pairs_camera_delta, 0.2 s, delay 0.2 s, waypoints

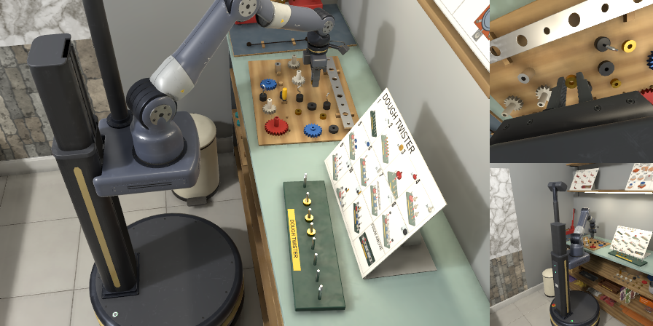R 237 -278 1805, 2 70 71, 5 71 -70, 20. Base. Camera 1162, -2 -70 -71

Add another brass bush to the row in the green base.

position x=-9 y=+39 z=-84 rotation rx=+0.0 ry=+0.0 rz=+0.1 grip=-4 | base forward=+0 left=+0 turn_left=+0.0
